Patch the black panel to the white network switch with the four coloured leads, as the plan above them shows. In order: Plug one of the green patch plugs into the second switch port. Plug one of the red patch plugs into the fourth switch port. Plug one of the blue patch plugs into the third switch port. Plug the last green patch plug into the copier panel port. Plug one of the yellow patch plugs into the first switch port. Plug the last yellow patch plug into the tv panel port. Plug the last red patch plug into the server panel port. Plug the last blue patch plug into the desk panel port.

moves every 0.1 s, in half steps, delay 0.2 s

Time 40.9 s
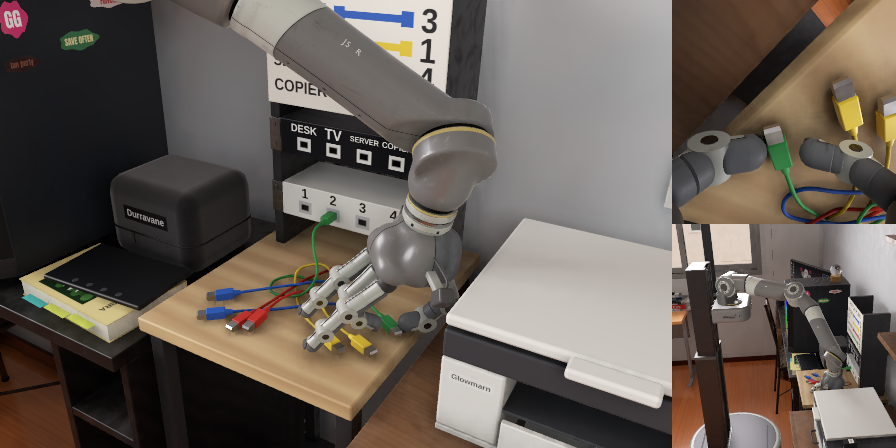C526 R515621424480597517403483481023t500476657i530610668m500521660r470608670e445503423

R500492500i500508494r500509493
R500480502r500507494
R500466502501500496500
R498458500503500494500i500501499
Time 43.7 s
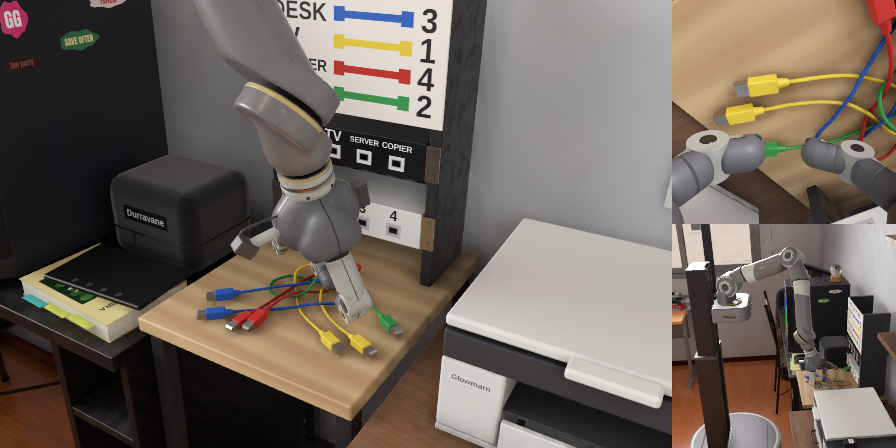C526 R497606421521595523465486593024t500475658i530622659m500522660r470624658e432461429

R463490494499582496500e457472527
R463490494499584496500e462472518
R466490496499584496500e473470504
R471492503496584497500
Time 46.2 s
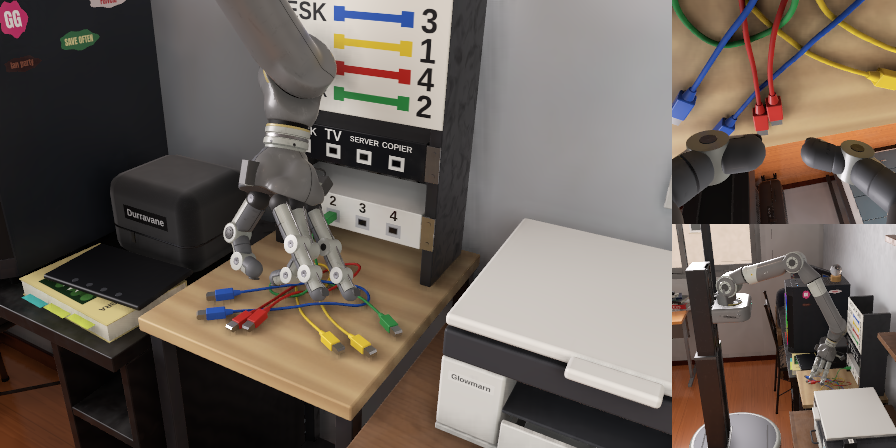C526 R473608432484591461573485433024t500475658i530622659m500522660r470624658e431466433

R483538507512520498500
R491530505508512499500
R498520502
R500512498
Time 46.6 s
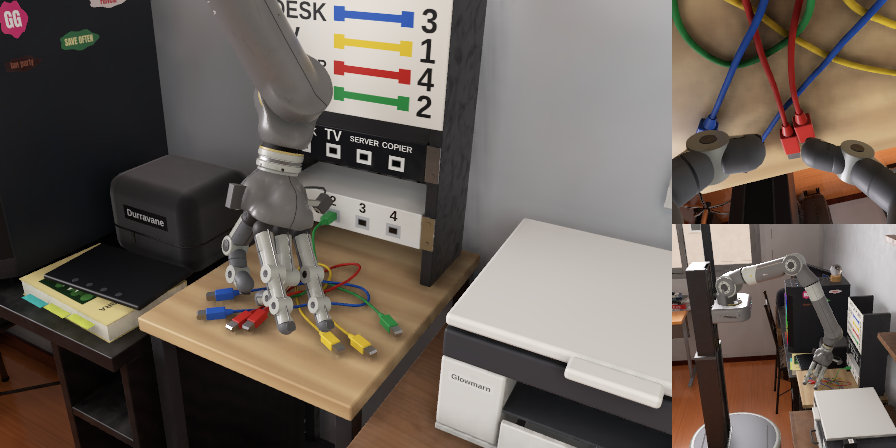C526 R469616434479594474560491420024t500475658i530622659m500522660r470624658e435468429

R509504495500500498500
R515502492
R522502490m500502501e512508488
R525502486e515510484
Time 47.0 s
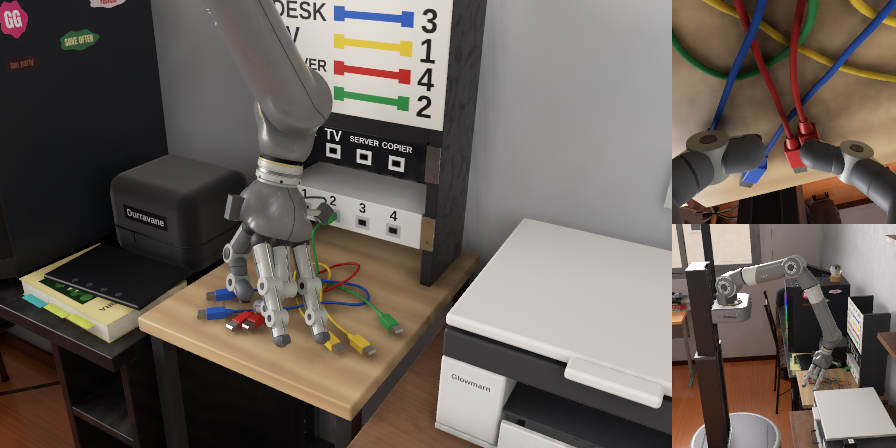C526 R469619434479595476558492419023t500475658i530622659m500521659r470624658e436470428

R523502486e512510488
R518498491e507506493
R513488494498496500500e503496494
R509478495496490501500e496490501
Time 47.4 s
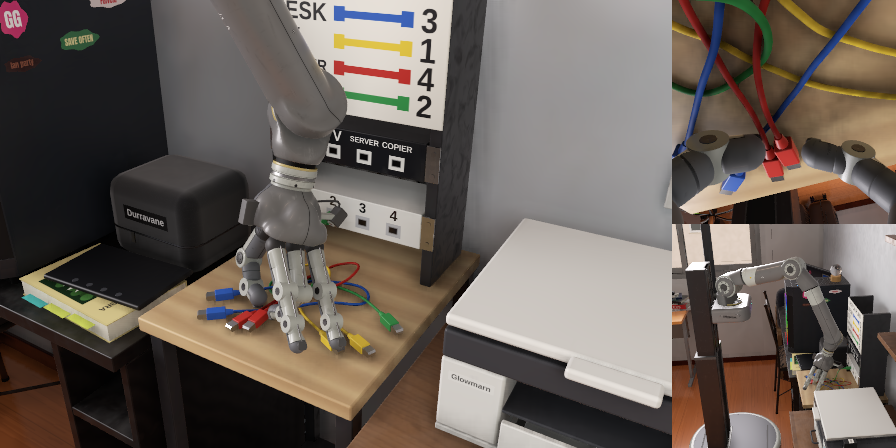C526 R474620431479595476558492419025t500475658i530622659m500523660r470624658e439472425

R513470496489468504500
R517470497483446505500
R515476496479444503500
R511482498482454501500
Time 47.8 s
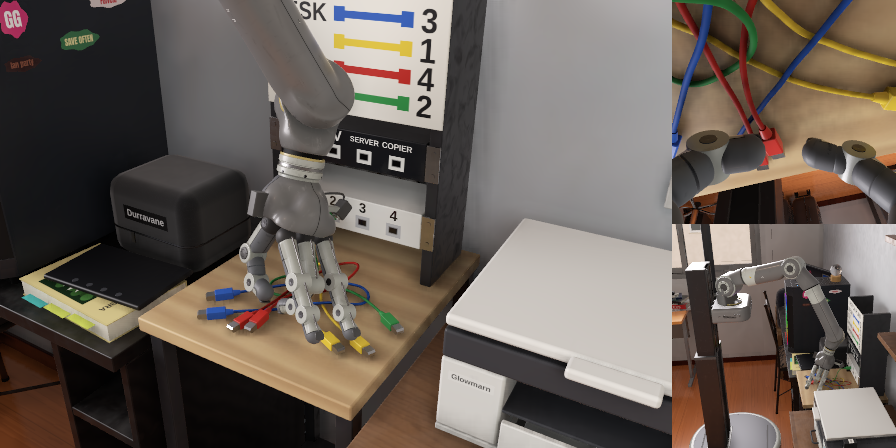C526 R477615430481594470567490426025t500475658i530622659m500523660r470624658e438470427

R507490497490474500500
hold
hold
hold
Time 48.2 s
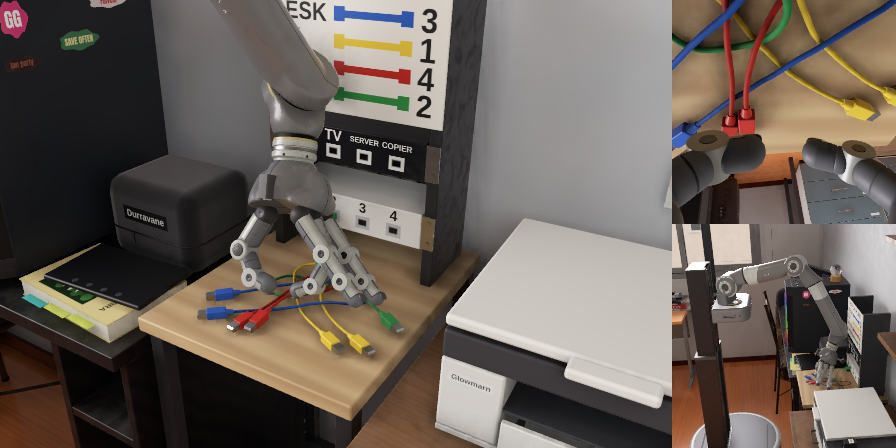C526 R480611429492589455587484454025t500475658i530622659m500523660r470624658e432470434

R489510504506510499500
R481520507512520498500
R481526505514520498500
R485528504511516498500
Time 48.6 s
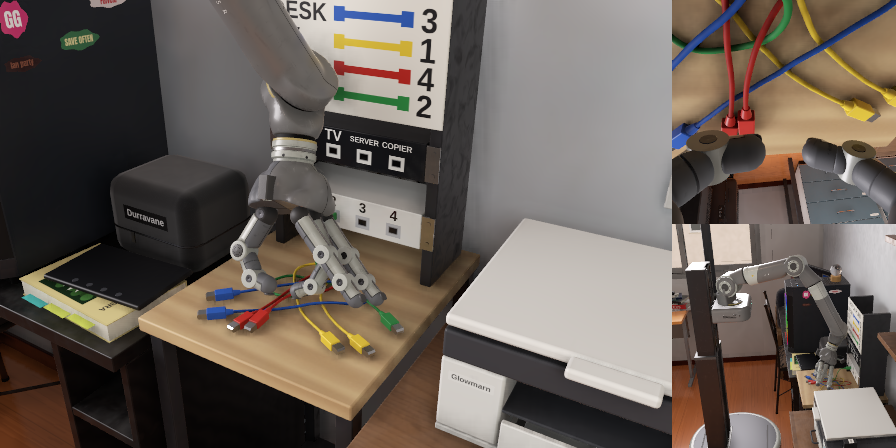C526 R479612429491590457586485451025t500475658i530622659m500523660r470624658e432470433

R492524501
R496520501502502500500
R500514502
R500510500
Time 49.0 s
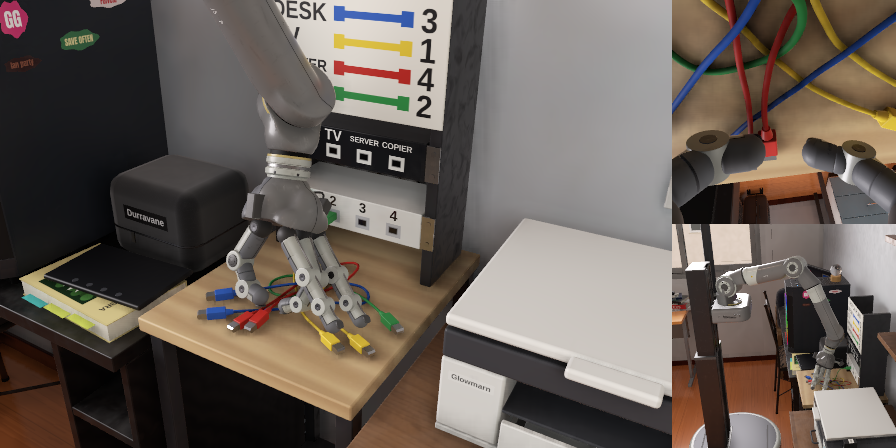C526 R476618430488593464580487441025t500475658i530622659m500523660r470624658e435472431

R500508498t500500501
hold
hold
Rt500498503
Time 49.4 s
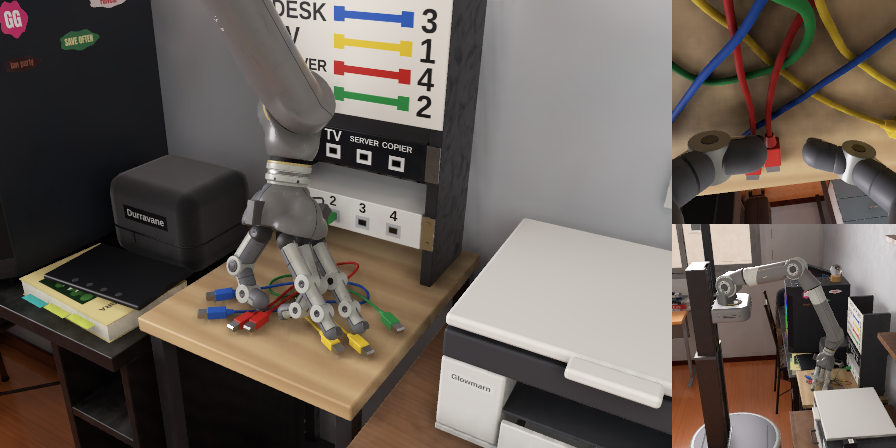C526 R476620430488593465579488440023t500476656i530622659m500523660r470624658e435473431

R498502498
R498498500t500497504
R496496499
R496498499498500500500
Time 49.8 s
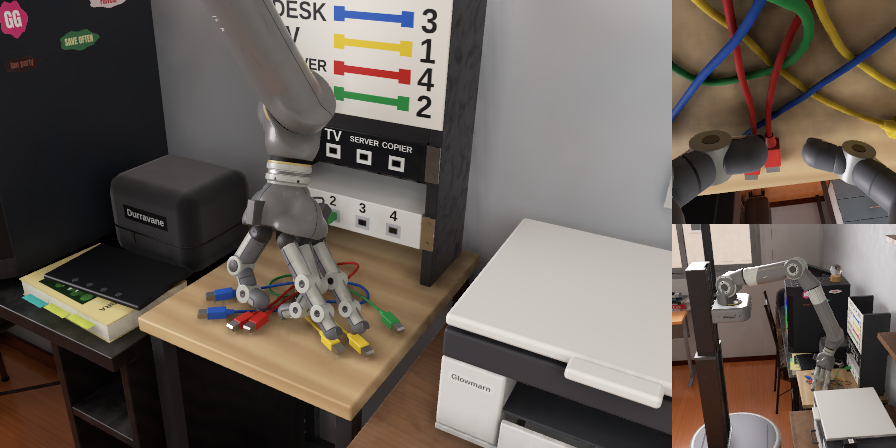C526 R476620430488593465579488440023t500477657i530622659m500523660r470624658e435473431

R496504501
R498510500
R498510498
R500508498t500503501i500502498m500496500
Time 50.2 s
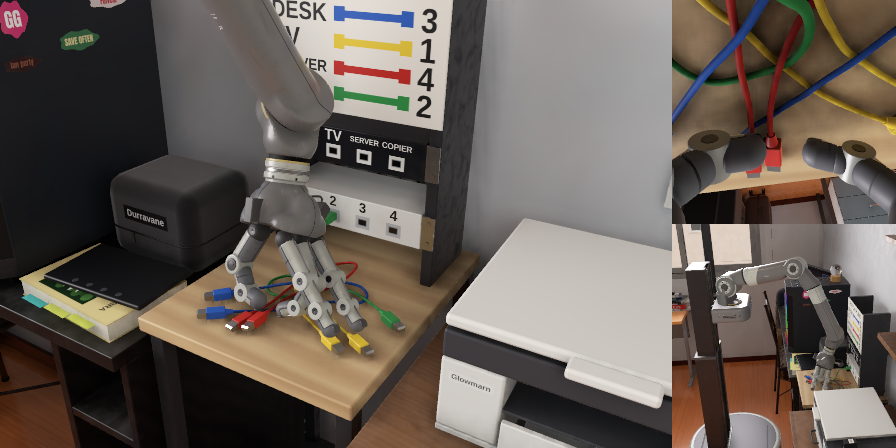C526 R475619431488593465579488440024t500476658i530622659m500523660r470624658e435473432

R500508498t500504501m500495500
Rt500503501m500495500
Rt500502501m500495500
Rt500502501m500495500
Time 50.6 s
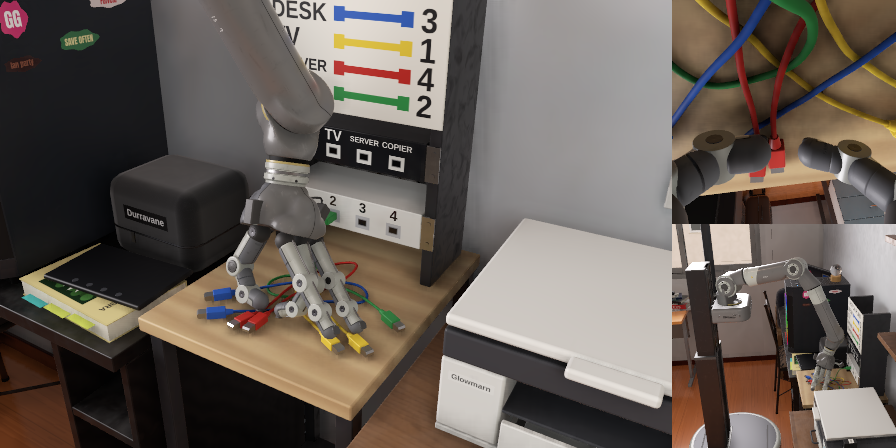C526 R475620431487593465579488440017t500479657i530622660m500519660r470624658e435473432

Rm500495500
Rt500503501m500495500
Rt500503501m500495500
Rt500504501m500495500
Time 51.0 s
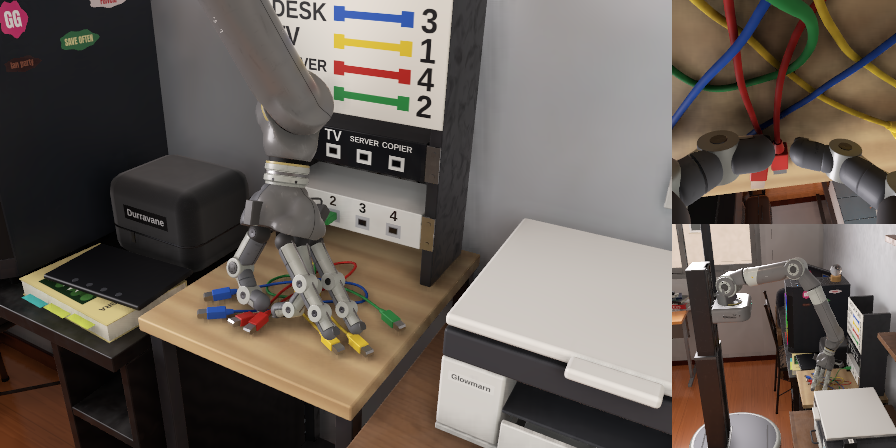C526 R475620431487593465579488440009t500482657i530621660m500514660r470624658e435473432

Rt500504500m500499499
Rt500502499m500495497
Rt500506496i500499500m500487492r500497502
Rt500509494i500496503m500482489r500493506
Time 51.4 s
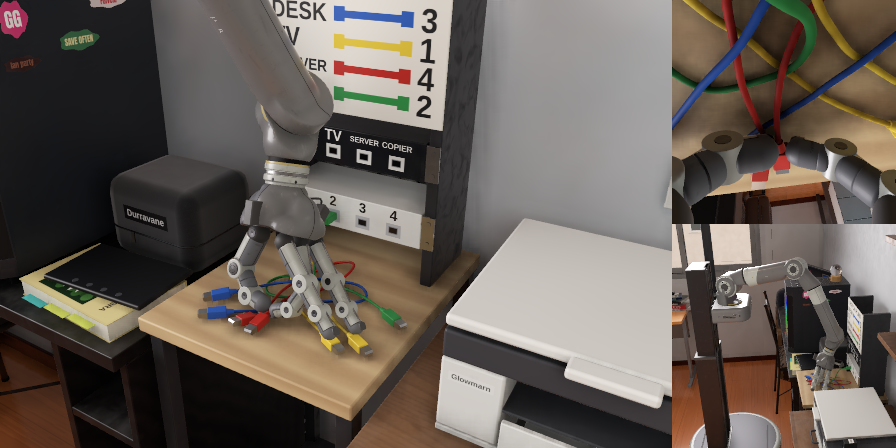C526 R475620431488593465579488440003t500484658i530621660m500511661r470624658e435473432

Rt500511494i500493506m500482489r500491507
Ri500492506m500486492r500493505
Ri500492506r500495504
Rt500510495i500491506r500498501
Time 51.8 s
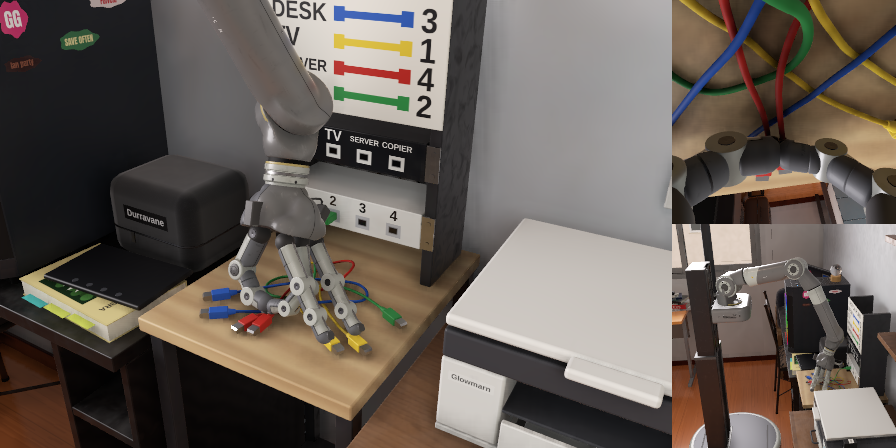C526 R476620431489593464579487440000t500487656i530618663m500504657r470613667e435473432

Ri500492506m500485491
Rr500499500
Ri500495504m500485491r500497502
R498496500t500505497i500499500m500493495r500502499
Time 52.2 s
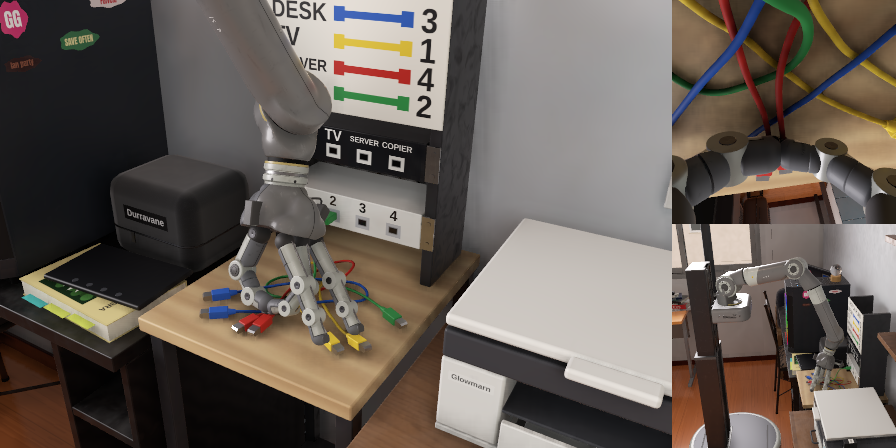C526 R476620431489593464579486441000t500487656i530617664m500504658r470608670e434473432

R500486500501500504500t500495501i500505495m500507500r500511492
R503478505504498503500t500489501i500505496m500517502r500516488
R511472508508496499500t500489502m500516503r500514489
R516468515512494498500t500492501m500511502
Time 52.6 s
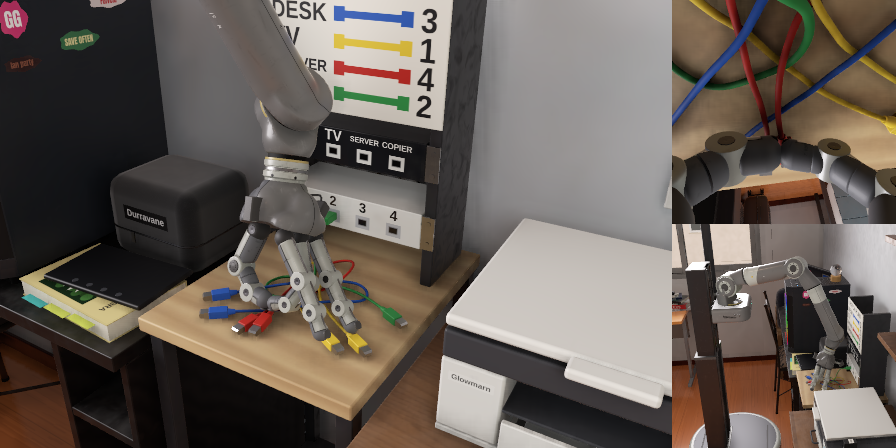C526 R476618431488593464580487441000t500485657i530615665m500508657r470614666e434472432

R517470517517492497500i500505496
R517476517517492497500i500505495
R512482512512496498500i500504496
R507492507506498499500i500504496
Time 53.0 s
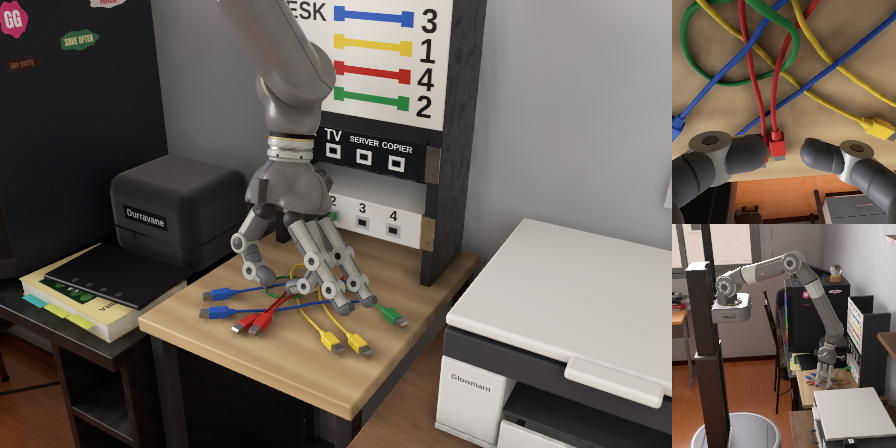C526 R479612434492596474582491444022t500476658i530621660m500522660r470624658e434465428

Ri500503497
hold
hold
R504514503501498496500i500503497
R507528507499498492500
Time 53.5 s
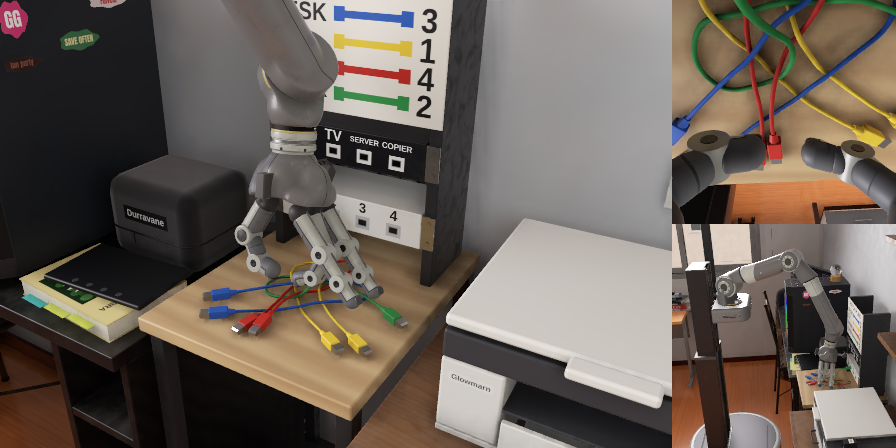C526 R480610436493597477583493445024t500475658i530620661m500522660r470624657e435462425

R507534509500498490500i500503497
R507534509501498492500i500503497
R503528505501498496500i500506494
R502518500e506514499
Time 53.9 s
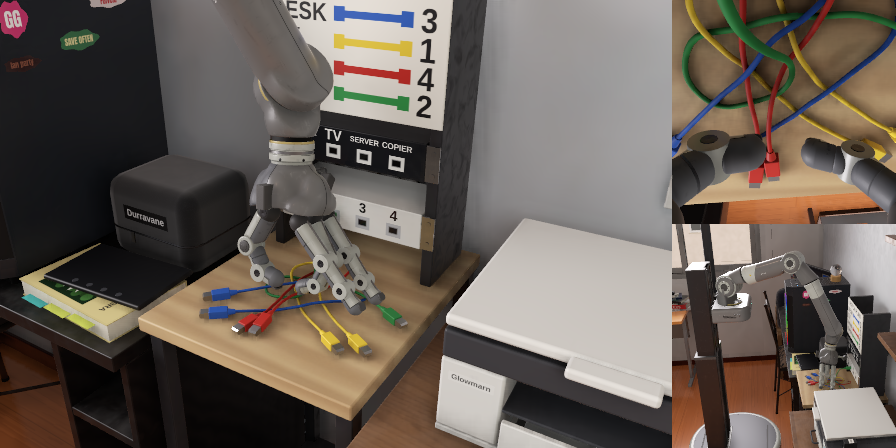C526 R482615437498597477584489446024t500475658i530618663m500522660r470624657e435465428

R500510500
hold
hold
Rt500504500m500496500
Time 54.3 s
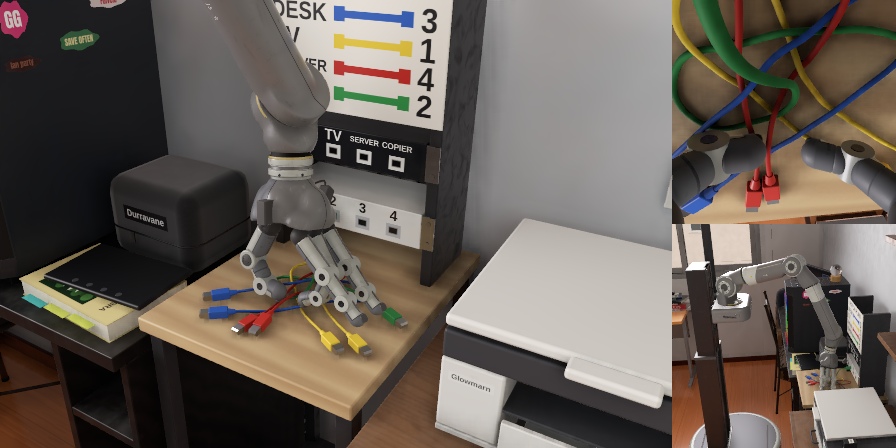C526 R482620438500597477584488447024t500475658i530619662m500522660r470624657e436469429

Rt500505500m500495500
Rm500495500
Rt500504500m500495500
Rm500495500
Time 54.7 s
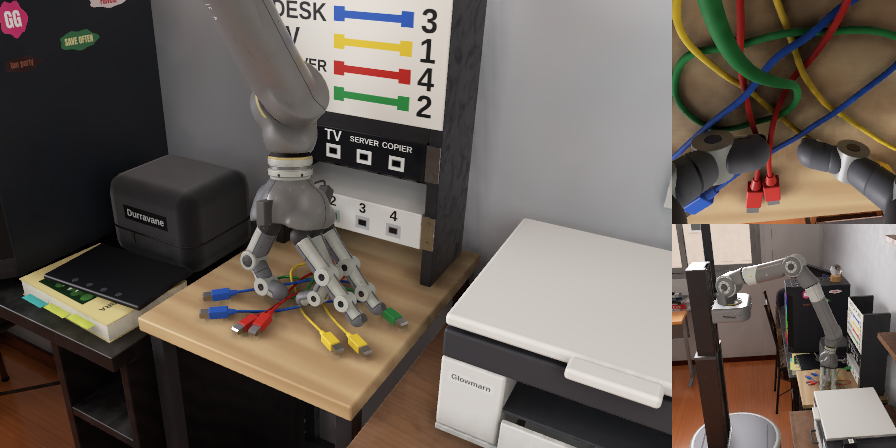C526 R482620438500597478584488447017t500479658i530619662m500519660r470624657e436469429

Rt500503500m500495500
Rt500504500m500495500
Rt500504500m500495500
Rt500504500m500495500
